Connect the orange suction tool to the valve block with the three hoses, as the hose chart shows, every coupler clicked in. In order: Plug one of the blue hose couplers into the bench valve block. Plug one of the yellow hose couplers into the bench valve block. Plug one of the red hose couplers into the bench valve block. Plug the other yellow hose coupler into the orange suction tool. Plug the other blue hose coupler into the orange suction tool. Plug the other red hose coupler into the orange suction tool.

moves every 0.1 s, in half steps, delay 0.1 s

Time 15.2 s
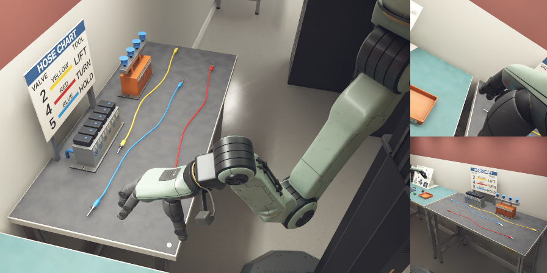C543 R478670360486599493406489533115t519487648i527625649m505626650r484626645e560686386

hold
Rm500498500
Ri497500500m500477498r500488501
Ri495500500m501448482r500451492
Ri493500499m502435455r502429465
Rm502452449r503438437
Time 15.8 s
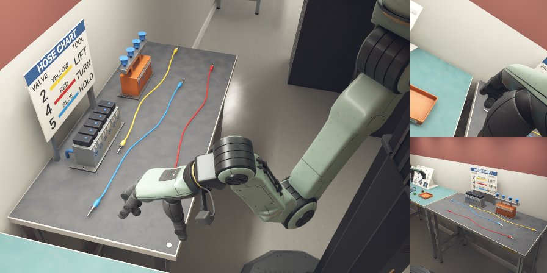C543 R478671360486599493406489533100t519487648i524625649m506587641r483594644e560686386

Rm502478463r503470443
Rm501495485
Rm501498492r500500491
Rm500500494r500500498
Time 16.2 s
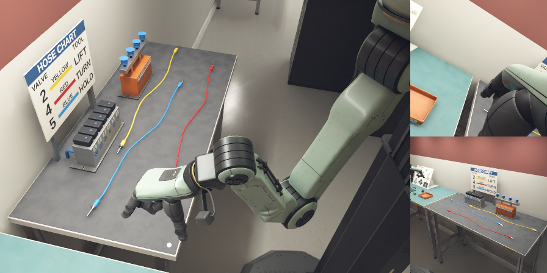C543 R478671360486599493406489533081t520487647i520621650m508553595r486548581e560686386

B500500498
Rm500500498 B500500493
B500500486
B500500478
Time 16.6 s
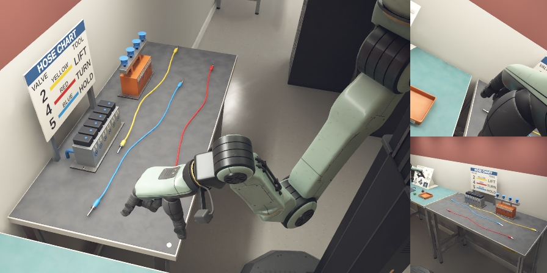C543 R477671362486599493407489534081t520487647i520621650m508553590r486548580e560686386

R500500503 B500500471
B500500465
B500500460
B500500454
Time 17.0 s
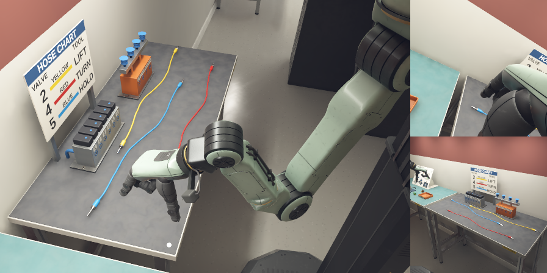C543 R473671375486599495410489543080t520487647i520621650m508553590r486548580e558686391

B500500449
R500500503 B500500445
B500500441
B500500437
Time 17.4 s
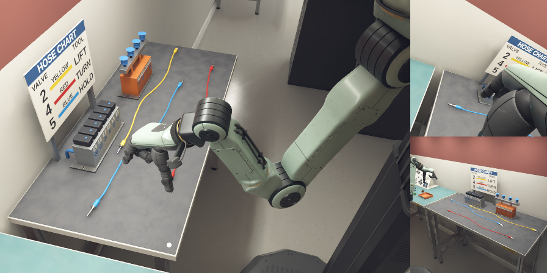C543 R470671399485599497418489556080t520487647i520621650m508553590r486548580e556686401

B500500435
B500500434
B500500433
B500500433
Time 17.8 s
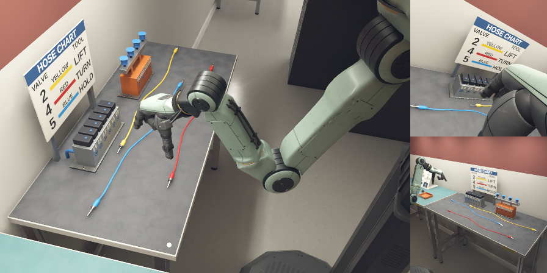C543 R471671429485599500431489572080t520487647i520621650m508553590r486548580e556686413

B500500434
B500500435
B500500437
B500500440
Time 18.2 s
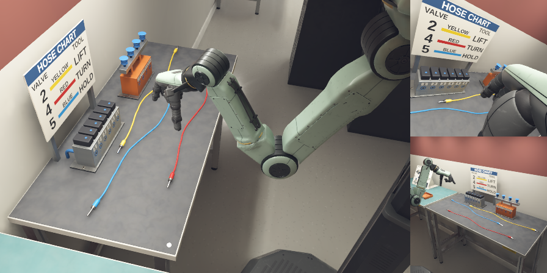C543 R478671459485599503447489584080t520487647i520621650m508553590r486548580e558686425

B500500444
B500500448
B500500453
B500500458
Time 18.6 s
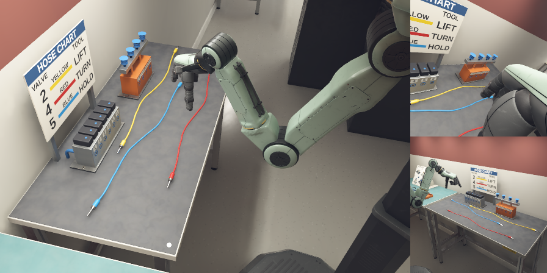C543 R489671481486599506462489592080t520487647i520621650m508553590r486548580e562686435

R499500499 B500500464
B500500470
B500500477
B500500484
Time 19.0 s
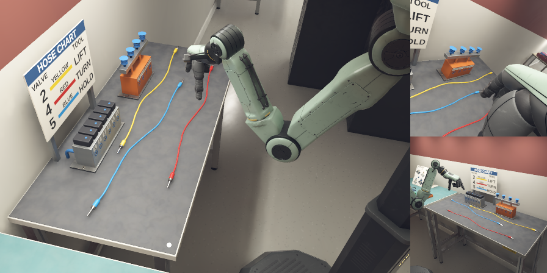C543 R497671494486599507472489595080t520487647i520621650m508553590r486548580e565686442

R499500499 B500500491
B501500496
B506500496
B515500491
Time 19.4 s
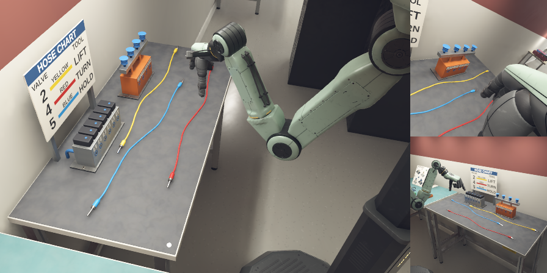C543 R499670498487599508475489596080t520487647i520621650m508553590r486548580e566686443

B524500486
B532499480
B539499475
B545499472
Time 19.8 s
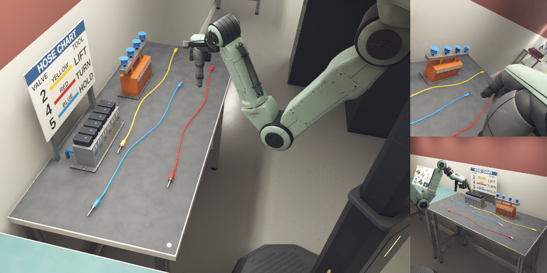C543 R497671514487599508480489597080t520487647i520621650m508553590r486548580e563686454

B550499469
R501500501 B555498465
B559498462
B560498463
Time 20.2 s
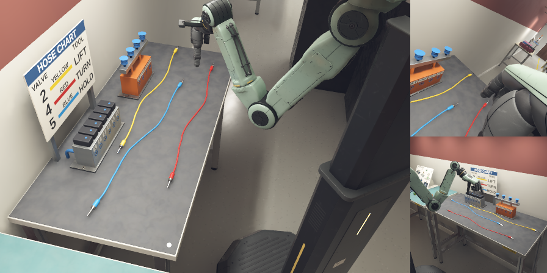C543 R497670545488599510490489599080t520487647i520621650m508553590r486548580e556686478

B560498462
B560498462
R501498499 B558498464
B554498466
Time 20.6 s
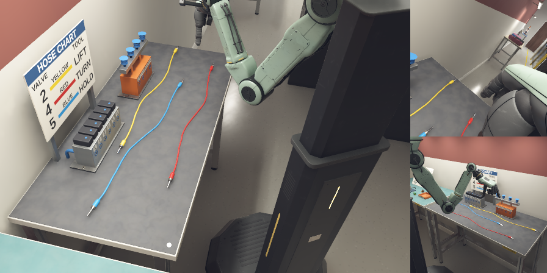C543 R500671581489599511501489599080t520487647i520621650m508553590r486548580e551686507

B550498468
B545499473
B538499477
B530499480
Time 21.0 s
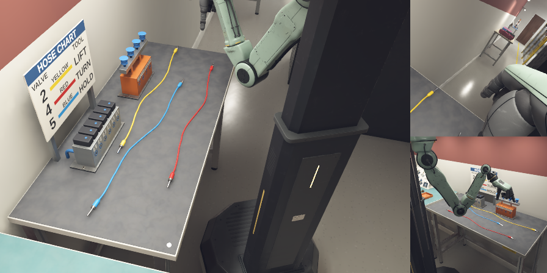C543 R505671610490599511510490599080t520487647i520621650m508553590r486548580e549686533

B522499486
R500498494 B514500493
B506500497
hold
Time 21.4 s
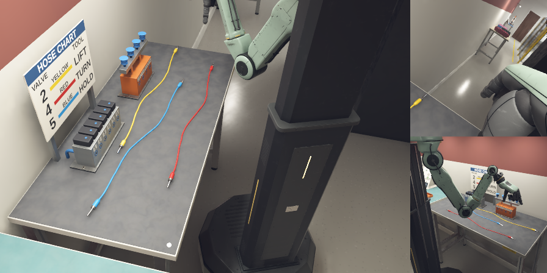C543 R508671621491599512514490598080t520487647i520621650m508553590r486548580e549686545

hold
hold
hold
hold
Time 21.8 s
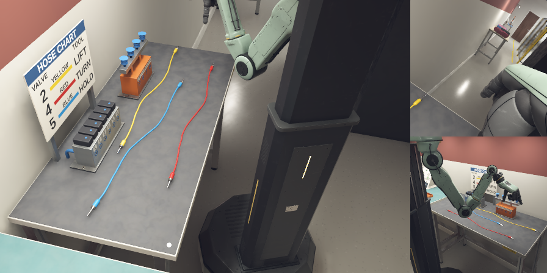C543 R509671621491599512514489598080t520487647i520621650m508553590r486548580e549686545

hold
hold
R488510481499492501500t500502500i500499500
R475524461497486503500t500505501i500496500
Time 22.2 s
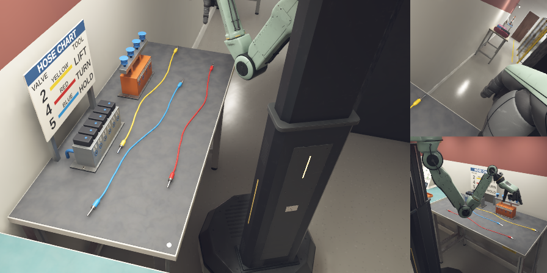C543 R508671621490599512514489598080t520487647i520621650m508553590r486548580e550686545

R463538442497478506500t500508501i500493500
R454546429494472508500t500510501i500494499
R447552418493468510500t500511500
R444556413493466510500t500511500i500495499
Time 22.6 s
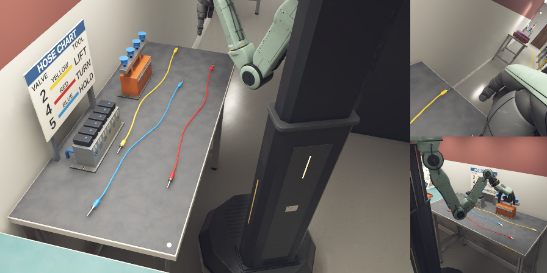C543 R499680607485599506496493600065t520497649i520610651m508553590r486548580e554690536

R442558410493466510500t500510500i500493500
R439558410491464511500t500509499i499490496
R439558410491464511500t500510493i500489490
R440560411492464512500t501511486i501490485
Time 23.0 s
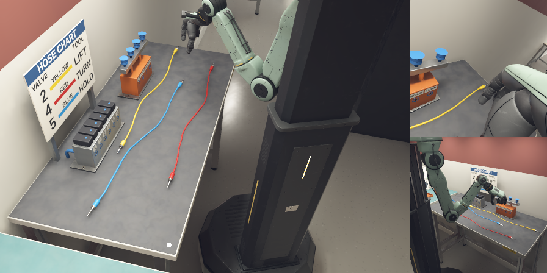C543 R486693586478597496470497595048t520510648i520600648m508553590r486548580e564694524

R440560411492464512500t501510483i502491484
R439558410493464510500t501506488i502491490
R439558410493466510500t501506492i501491495
R439560410491466511500t501508497i501491499
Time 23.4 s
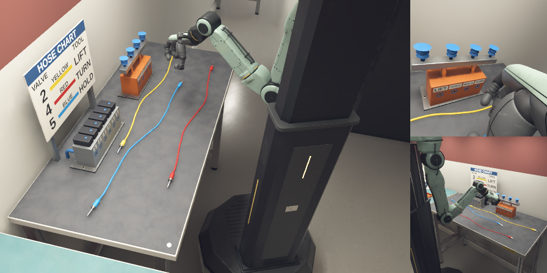C543 R472706566475595484446499584029t521522631i522587631m508553590r486548580e572695517

R437560411491464511500t501510498i501495500
R439558412492464512500t500501500i500498499
R441556415491462514500t501506497i502491496m500500497r500501497
R443554420490462512500t500499500i500499500m499500500r501500500
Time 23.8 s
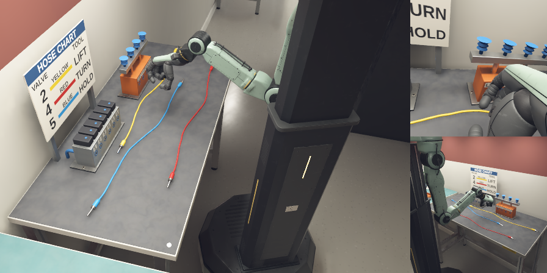C543 R458719545474592472425499566019t522529629i523581630m508553590r486548580e575695514

R449550430493470510500t500503500m500500501r500500501
R456548440495478507500t500503500i500499501m500500501r500500501
R464548449497488506500t501511497i502490496m500500497r500500497
R471546456t500501500i500501500m500500501r500500499
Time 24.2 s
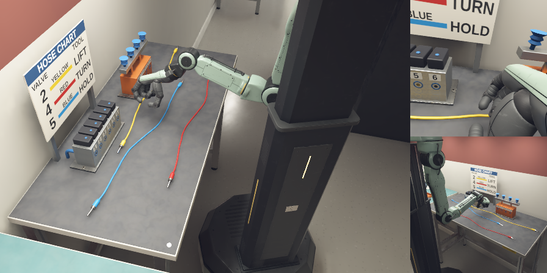C543 R448730530476589462413497549013t522533628i524577630m508552589r487549580e572695515

R479538468m500500501r500500501
R485528481
R492516491i499503501
hold
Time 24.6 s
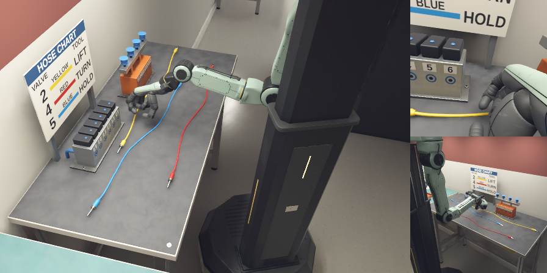C543 R444738523475589462413497549013t522533628i523579630m508552589r487549580e570695515

hold
hold
R499502499
R494504500
R492506500
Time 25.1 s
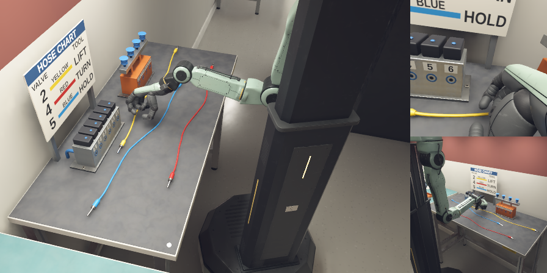C543 R443738523475589462413497549014t522533628i523580630m508552589r487549580e570695515

R490506498
R492506497
R492506497
R492506500
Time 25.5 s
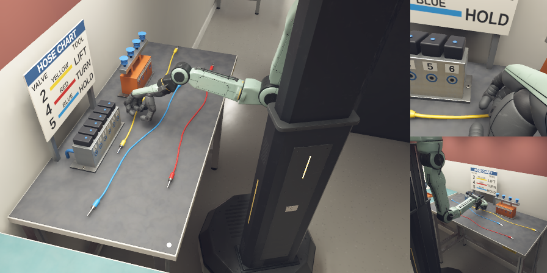C543 R442739523475589462413497549014t522533628i523580630m508552589r487549580e568695515

R492504500
R492506500500502500500
R493508498
R493508498
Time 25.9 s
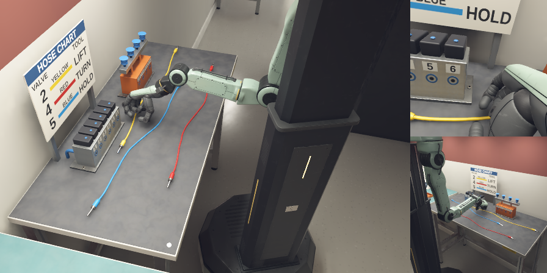C543 R440741522475589462413497549014t522533628i523580630m508552589r487549580e566695515

R493508498
R496510498
R496510498
R496508498
